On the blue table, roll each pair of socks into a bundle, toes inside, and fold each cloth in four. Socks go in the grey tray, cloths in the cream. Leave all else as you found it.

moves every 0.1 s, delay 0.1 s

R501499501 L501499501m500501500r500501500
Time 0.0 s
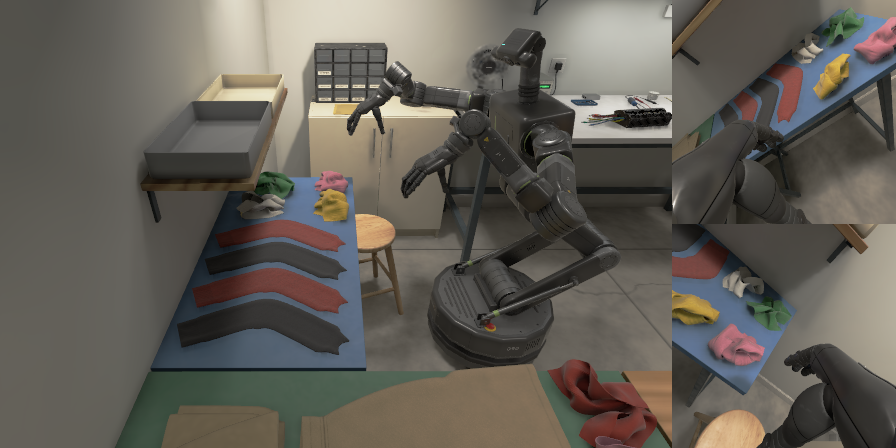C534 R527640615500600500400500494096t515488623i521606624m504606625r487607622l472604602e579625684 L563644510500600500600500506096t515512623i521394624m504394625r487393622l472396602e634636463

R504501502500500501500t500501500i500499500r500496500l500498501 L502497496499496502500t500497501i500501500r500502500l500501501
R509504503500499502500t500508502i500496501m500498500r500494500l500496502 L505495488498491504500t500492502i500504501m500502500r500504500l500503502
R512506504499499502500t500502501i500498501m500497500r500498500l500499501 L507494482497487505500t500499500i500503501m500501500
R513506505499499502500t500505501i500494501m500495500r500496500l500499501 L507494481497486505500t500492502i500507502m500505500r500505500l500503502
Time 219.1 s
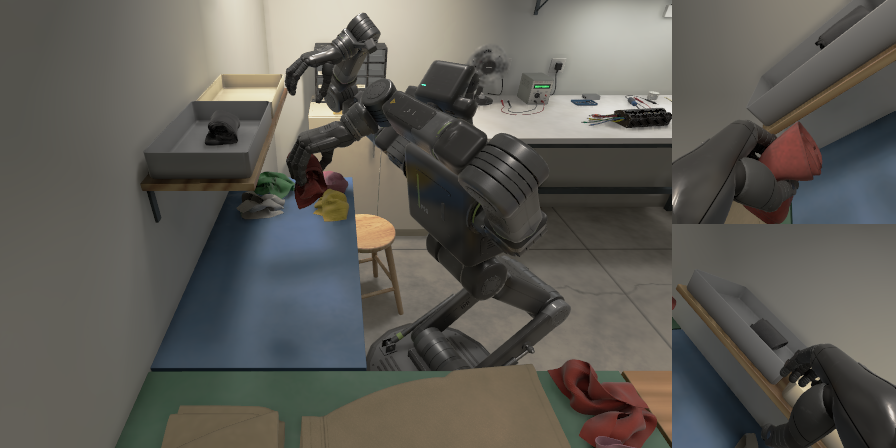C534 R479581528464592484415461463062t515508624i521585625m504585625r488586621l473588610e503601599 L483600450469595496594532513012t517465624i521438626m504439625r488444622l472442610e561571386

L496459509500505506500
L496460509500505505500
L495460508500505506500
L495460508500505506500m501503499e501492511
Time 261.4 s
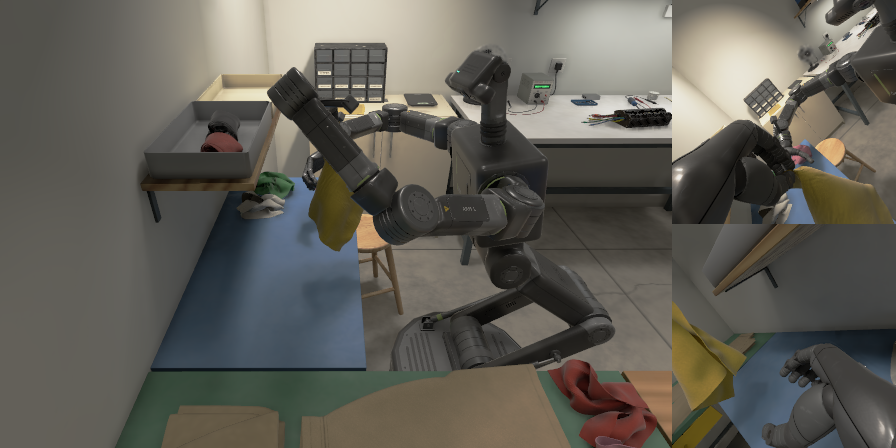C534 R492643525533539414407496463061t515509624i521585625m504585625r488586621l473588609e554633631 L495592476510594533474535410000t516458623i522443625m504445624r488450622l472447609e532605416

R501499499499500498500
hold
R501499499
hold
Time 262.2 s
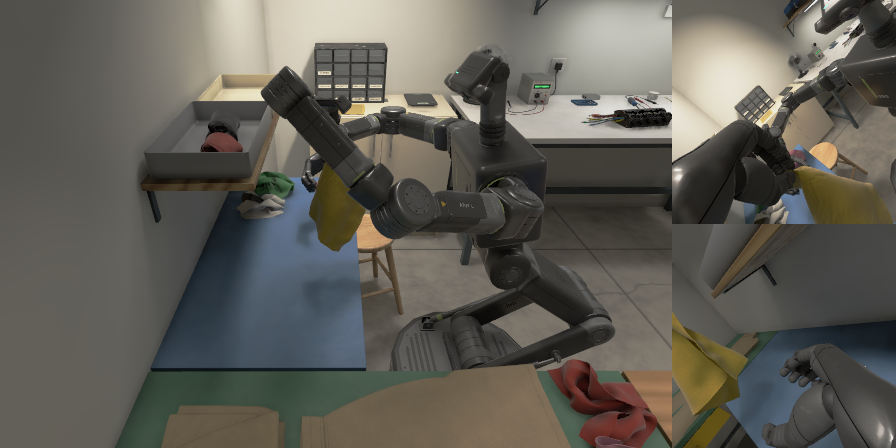C534 R492644524536534413408501462061t515509624i521585625m504585625r488586621l473588609e553635630 L496592476513594532466534412000t516458623i522443625m504445624r488450622l472447609e532604418

hold
hold
hold
hold
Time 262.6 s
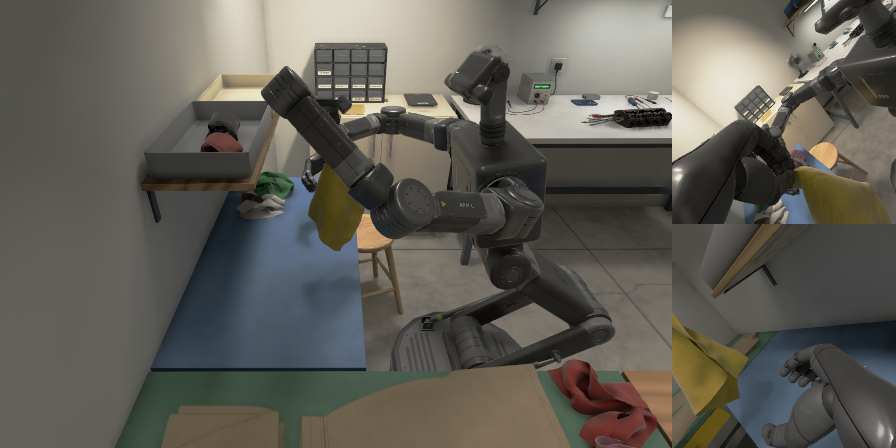C534 R492644524536534413408501462061t515509624i521585625m504585625r488586621l473588609e553634630 L496592477513594532466534412000t516458623i522443625m504445624r488450622l472447609e532604418

hold
hold
hold
hold
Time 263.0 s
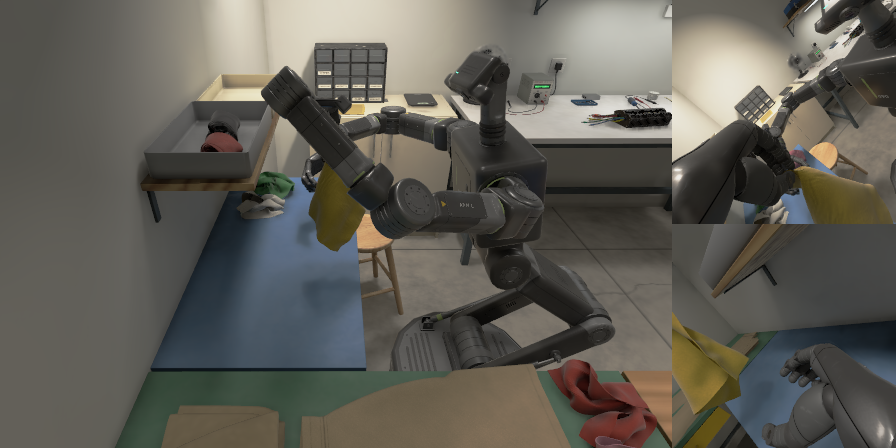C534 R492644524536534413408501462061t515509624i521585625m504585625r488586621l473588609e553634630 L496592477513594532466534412000t516458623i522443625m504445624r488450622l472447609e532604418

hold
hold
hold
hold
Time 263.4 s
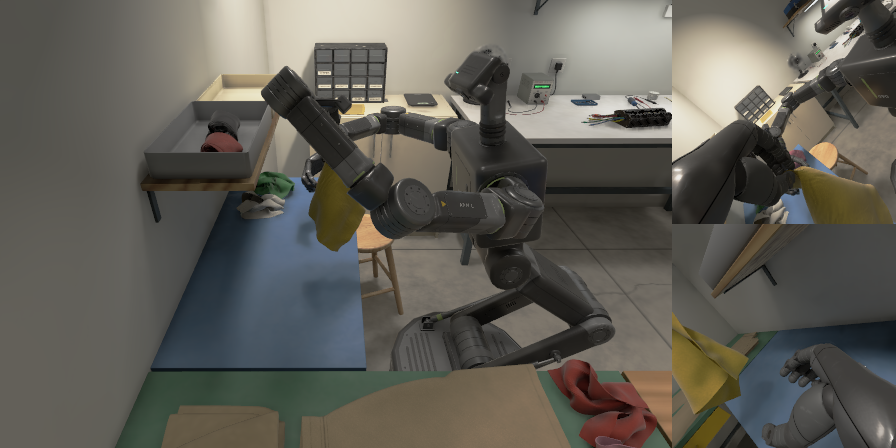C534 R492644524536534413408501462061t515509624i521585625m504585625r488586621l473588609e553634630 L496592477513594532466534412000t516458623i522443625m504445624r488450622l472447609e532604418

hold
hold
hold
hold
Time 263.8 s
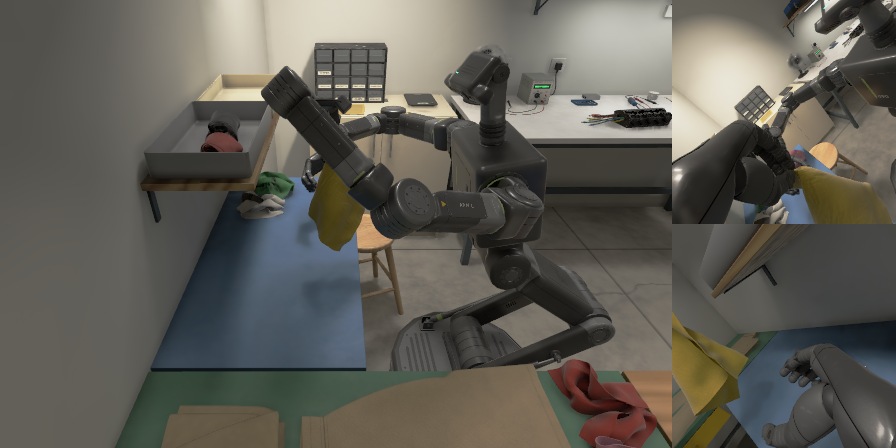C534 R492644524536534413408501462061t515509624i521585625m504585625r488586621l473588609e553634630 L496592476513594532466534412000t516458623i522443625m504445624r488450622l472447609e532604418

R503498511505501505500i500499500r500499500l500499500 L502502504
R504497522509501509500t500501500r500498500l500498500e514486510 L502505509
R504496527510502510500t501505500i500497500m500499500 L503506512
R505496526511502510500t500502500i500498500m500498500r500498500l500498500 L503506512
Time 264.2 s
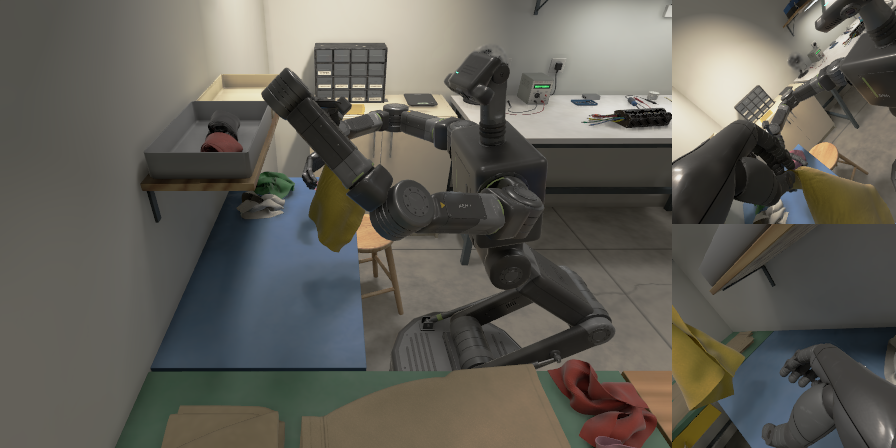C534 R492644529533542415407497463061t515509624i521585625m504585625r488585621l473587609e556632633 L496593478513594532466534412000t516458623i522443625m504445624r488450622l472447609e531605418

R504498525511502510500t500504500i500498500 L502506511
R504497525511501510500t500501500m500498500r500498500l500498500 L502505511
R504497525511501510500t500503500i500498500m500499500l500499500 L503506511
R505497525511501510500t501500500m500498500l500499500 L503506511
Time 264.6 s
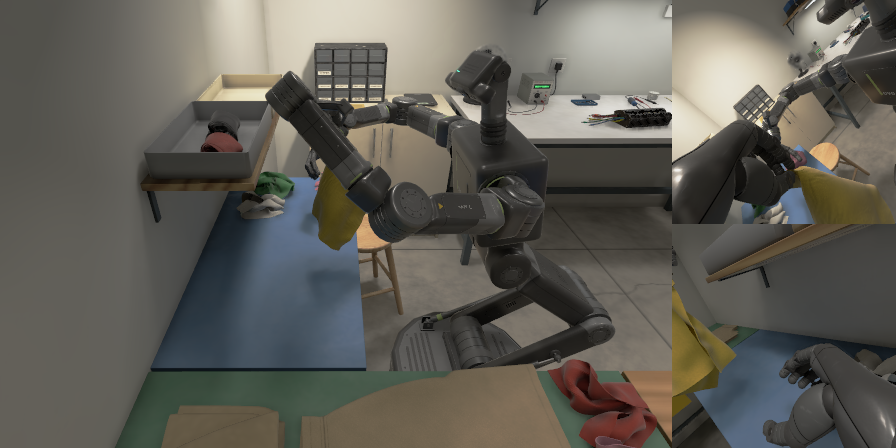C534 R493644541523559423407489464055t515512624i521583625m504583625r488583621l473585609e564628638 L496596484513594532466534412000t516458623i522443625m504445624r488450622l472447609e530607419

R505497525511501510500t500504500i500498500m500499500 L503505510
R504497525511502510500t500499500m500498500r500498500l500499500 L503505510
R505497525511502510500t499500500l500499500 L502506510
R505498524510502510500t499500500i500498500m500497500r500498500l500498500 L502506511
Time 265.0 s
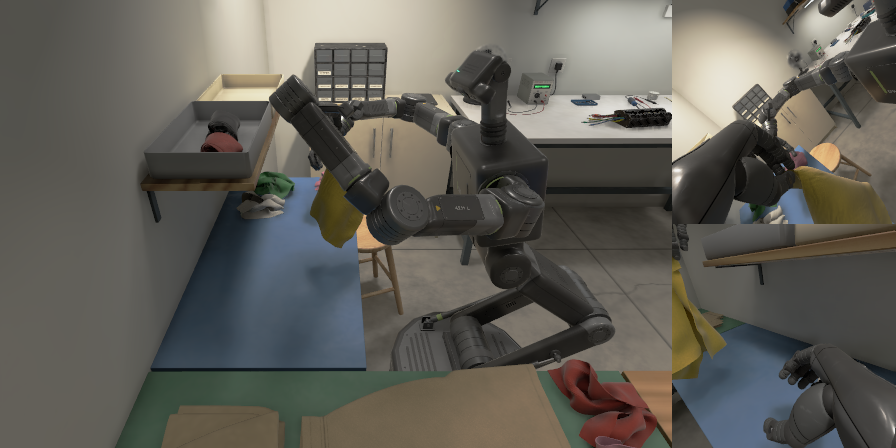C534 R494644551513572432408482464052t515514624i521581625m504582625r488582621l473584609e572626641 L497599488513594532466534412000t516458623i522443625m504445624r488450622l472447609e529609420

R503498522510502509500t500504500m500499500 L501508513
R502498519511503508500t500502500i500498500m500498500r500498500l500498500 L501510515
R501497517511504508500t501503500i500498500l500498500 L500510516
R501497517511504508500t501507499i500496499m500497499r500497500l500497500 L500510516501499500500
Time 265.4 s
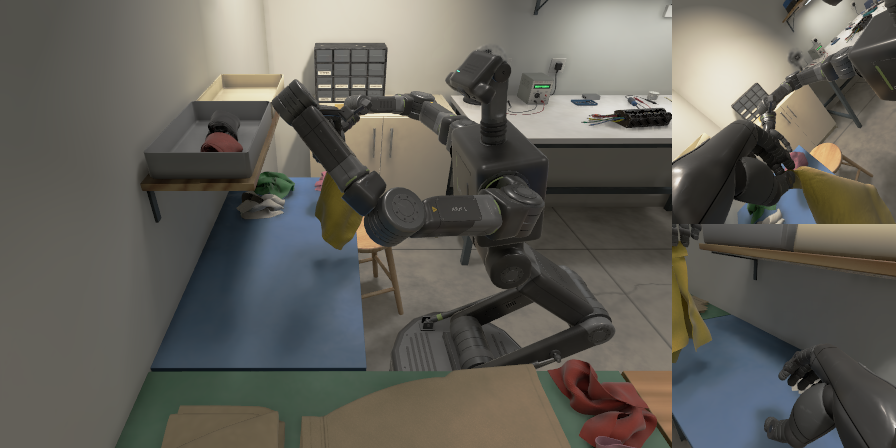C534 R495644563498584445410474464048t515516624i521579625m504579625r488580621l473582609e580625644 L497603495513594532466534412000t516458623i522443625m504445624r488450622l472447609e528611422

R501498517510503508500t500501500i500499500m500499500 L501510516
R501498517510503508500t500505500i500497500m500498500r500497500l500498500 L501511516500499501500e498503504
R501498517511504508500t499498500i500499500 L500510516
R502498516510504507500t500502500m500499500l500499500 L500510513500499500500
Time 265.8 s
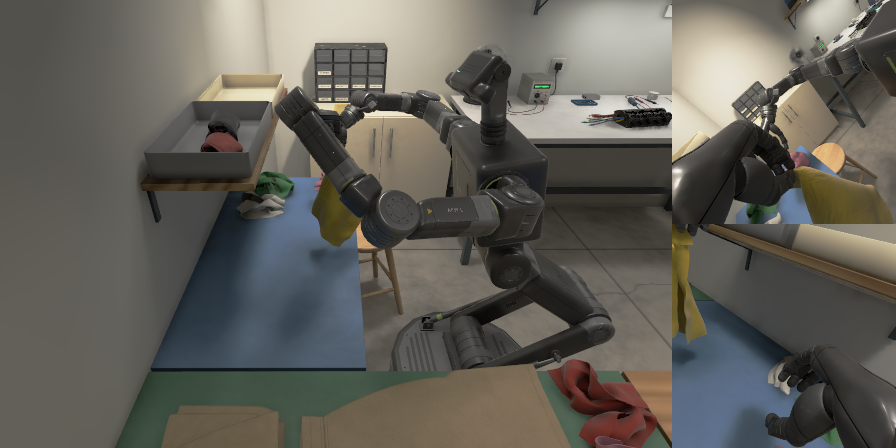C534 R494643571486589457412469464042t515520624i521577625m504577625r488577621l473579609e585625645 L497607502513594532467535412000t516458623i522443625m504445624r488450622l472447609e527614424

R502499510506502504500t500498500m500498500 L500516500
Rm500499500 L500520486500499500500
R500499498501500500500 L500522479501498500500
L500522479
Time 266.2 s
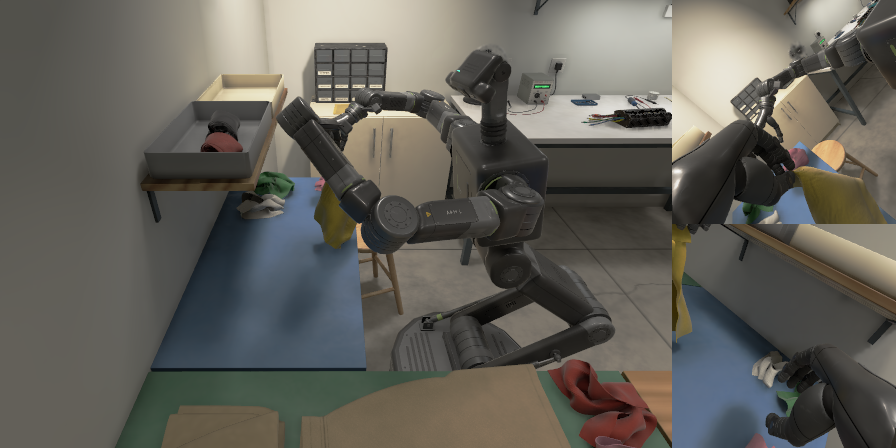C534 R494643577477592468413466464041t515519624i521575625m504575625r488576621l473578609e588625645 L496615504512594532468534411000t516458623i522443625m504445624r488450622l472447609e527618422

L501522480500499500500
L501522479e509512481
L500524475500499500500
L499526469501498500500
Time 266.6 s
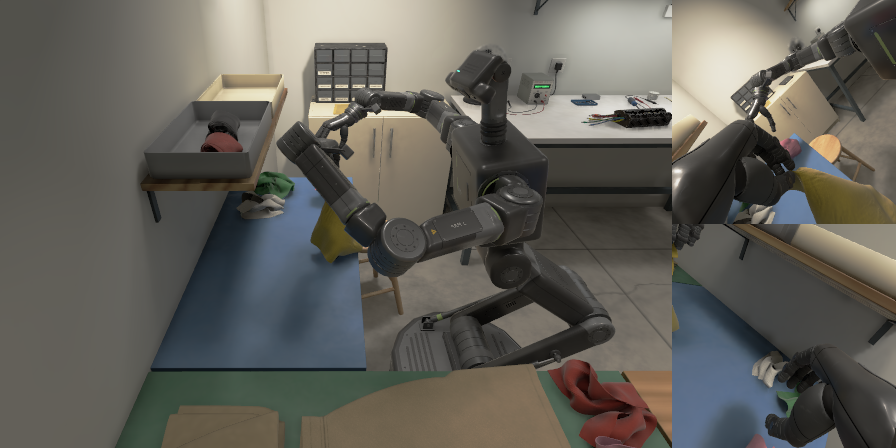C534 R494643577477592469413467464041t515519624i521575625m504575625r488576621l473578609e588625645 L496625495511594533470534411000t516458623i522443625m504445624r488450622l472447609e530625414

L498527467501498500500
L498528466501498500500
L499528467
L499528467500499499500e516512482
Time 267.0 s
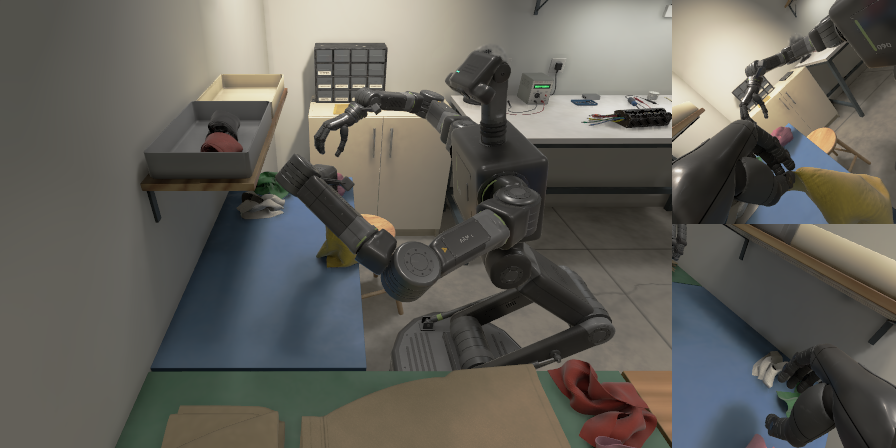C534 R494643577477592469413467464041t515519624i521575625m504575625r488576621l473578609e588625645 L495637481510593534473536411000t516458623i522443625m504445624r488450622l472447609e537633404

L498528468501498499500e516510483
L498527468501498500500
L496525468
L493523467500499500500
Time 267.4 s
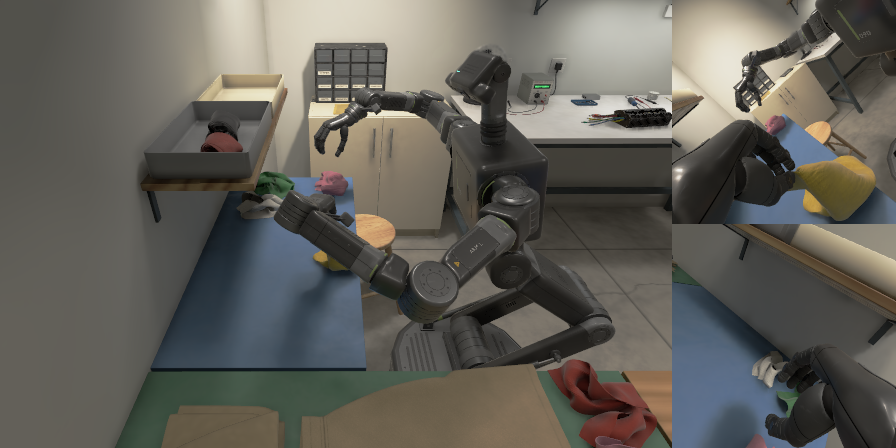C534 R494643577477592469413467464041t515519624i521575625m504575625r488576621l473578609e588625645 L494650468510593536475537411000t516458623i522443625m504445624r488450622l472447609e544638396

L491522467501498500500
L491522468
L491522467500498500500
L491522467500498500500
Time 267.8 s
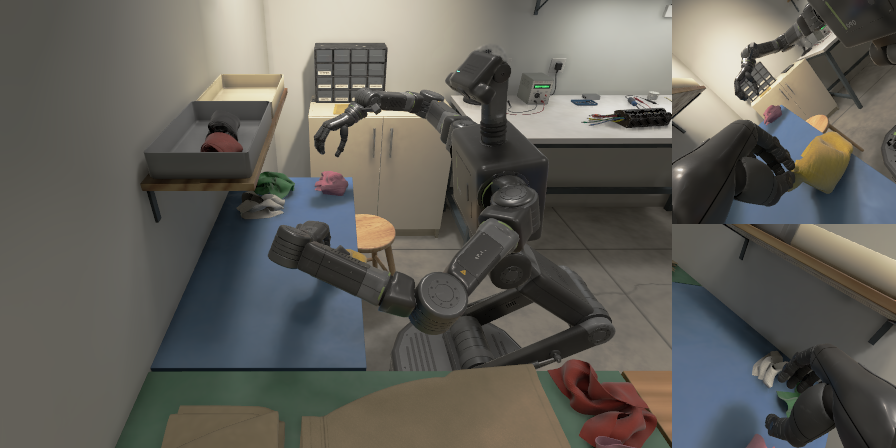C534 R494643577477592469413467464041t515519624i521575625m504575625r488576621l473578609e588625645 L490660454509592537477538411000t516458623i522443625m504445624r488450622l472447609e548642394

L492522468e501501500
L492521469500499500500
L492516473499498500500
L492513477498498500500
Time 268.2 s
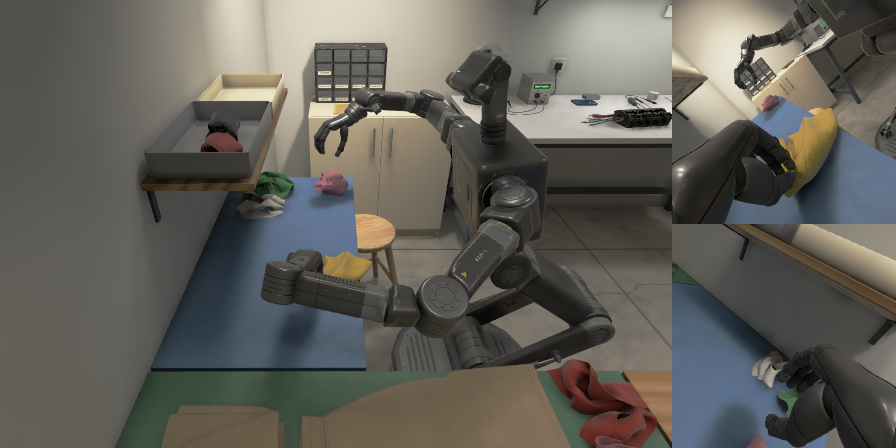C534 R494643577477592469413467464041t515519624i521575625m504575625r488576621l473578609e588625645 L486670439509592538479539410000t516458623i522443625m504445624r488450622l472447609e548643394

L492510479497498501500
L493510479497498501500
L493510479498498500500
L493509480498498500500
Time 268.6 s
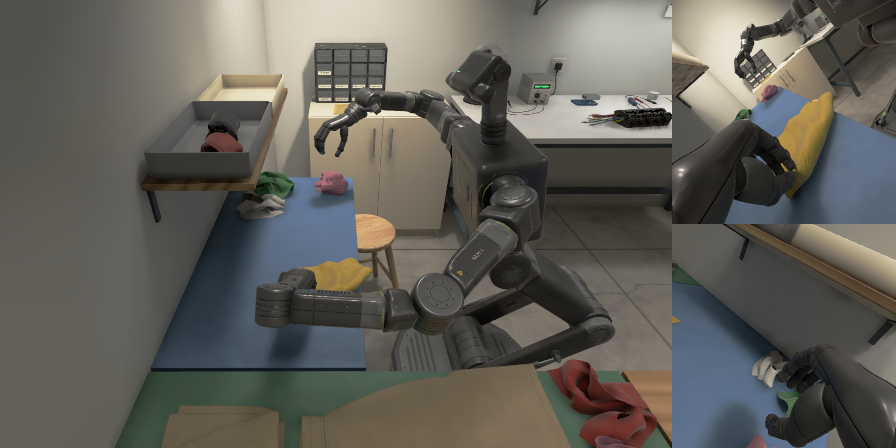C534 R494643577477592469413467464041t515519624i521575625m504575625r488576621l473578609e588625645 L483675431507593536482537409000t516458623i522443625m504445624r488450622l472447609e546643396

L496505488
L500501496
hold
hold
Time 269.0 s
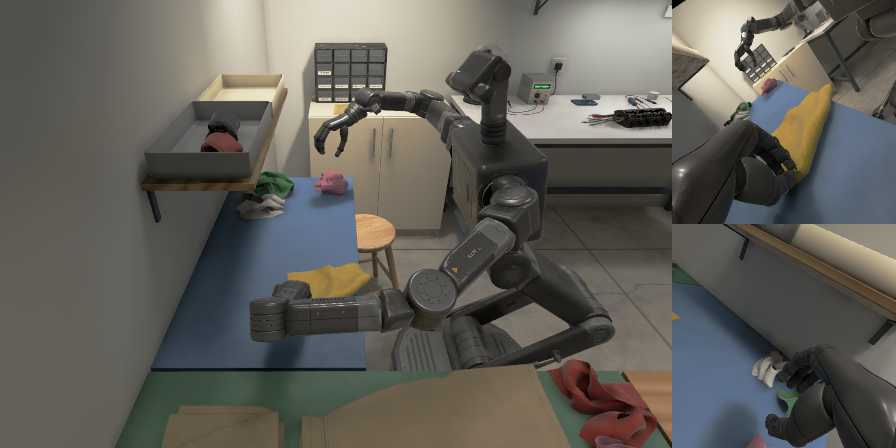C534 R494643577477592469413467464041t515519624i521575625m504575625r488576621l473578609e588625645 L480678424507594534484535408000t516458623i522443625m504445624r488450622l472447609e544643398

hold
R498504482502498500500i500501500l500499500 L500499500499499501500
R495509465503497499500t500504500i500499500m500499500r500499500e470496494
R494511457504496499500t500501500e464494491 L500500499499499500500
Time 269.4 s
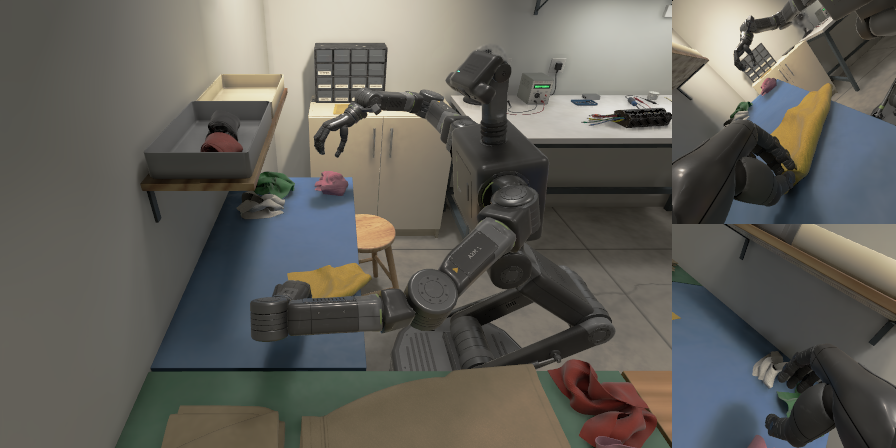C534 R494644574478593470413467463041t515519624i521575625m504575625r488576621l473578609e586625645 L480678424506594533484534407000t516458623i522443625m504445624r488450622l472447609e544643397

R493509458504496499500t500503500r500498500l500499500 L500500500499499500500
R494510458504496499500t500499500m500499500
R494511459504496499500t500503500l500499500 L501499500499499500500
R494510459504495499500t500507499i500497500m500498500l500499500 L501499499498499500500
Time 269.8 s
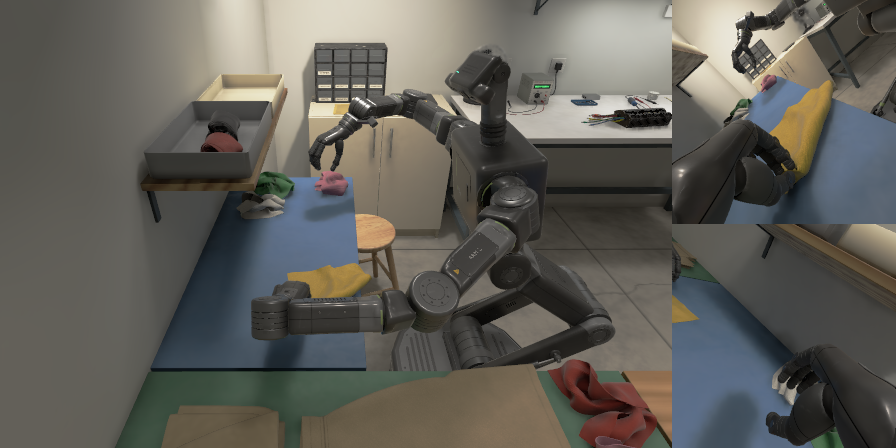C534 R491648558481594473415471457038t515521624i521574625m504574625r488574621l473577609e569623640 L480679424505595532485533407000t516458623i522443625m504445624r488450622l472447609e545643397

R494510459504495499500t499500500i500501500m500501500r500499500l500499500
R494510459504496499500t500503499i500498500m500499500l500499500 L500499500499500501500
R494510459504496499500t500497500m500499500l500499500e464497473 L500499500498500501500
R494510459503496499500e466495470
